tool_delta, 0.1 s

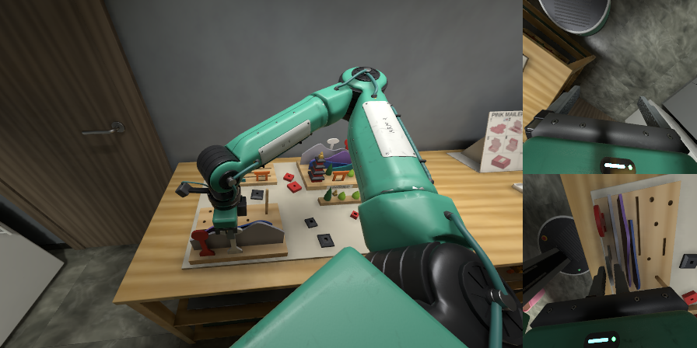R -79 410 265, -1 100 0, -9 0 100, 16. L -513 311 20, 0 100 0, -82 0 -57, 110. Base. Head -34 39. Camera 566, 0 63 78, 100 0 0

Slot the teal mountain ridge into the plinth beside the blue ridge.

R500501482500500500500 L500500500 B500500500
